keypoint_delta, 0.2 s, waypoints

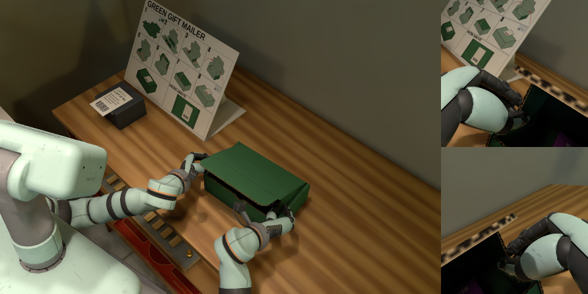R 140 949 603, 14 46 88, 99 -1 -15, 0, tips 18 34 104, 18 47 106, 4 44 105. L -30 950 746, 84 47 28, 32 1 -95, 1, tips 15 -34 104, 19 -49 106, 4 -46 105. Base. Camera 1865, -1 76 65, 100 1 0

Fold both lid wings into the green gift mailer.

R501501503495501499495502500t499508497i500495498m499497499 L502502501499502499502503490t500493497i499507498m500502499 B500500500
